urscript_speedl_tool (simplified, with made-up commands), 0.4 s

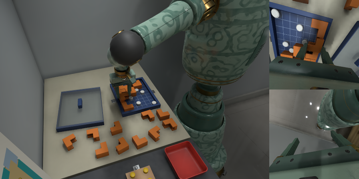R 479 715 1129, 18 96 -19, -65 -3 -76, 110. L -55 606 702, 1 100 0, -94 0 -33, 45. Base. Camera 1410, 0 64 77, 100 0 0

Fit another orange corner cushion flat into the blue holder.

right: speedl(in_tool([0.000, 0.000, 0.000, 0.00, 0.00, 0.00]), a=5)
right: rq_move(0)
left: speedl(in_tool([0.000, 0.000, 0.037, 0.01, -0.02, 0.00]), a=5)
left: rq_move(115)
set_base([0.000, 0.000, 0.000])
